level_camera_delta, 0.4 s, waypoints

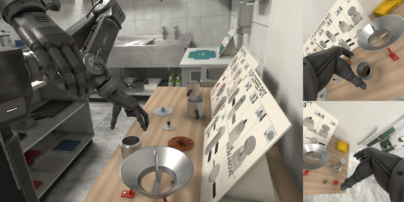R -150 105 356, 0 100 0, 80 0 -59, 81, tips 13 -10 103, 18 89 104, 3 89 105, -11 90 102, -24 88 86. L -87 317 586, 0 100 1, -99 0 12, 81, tips 13 11 103, 20 -89 104, 5 -90 105, -8 -33 56, -18 -32 50. Base. Camera 461, -2 38 93, 100 6 0

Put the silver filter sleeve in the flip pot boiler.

R500500500500500500500 L501551499500500500500t500500500m500500500r500500500l501500500
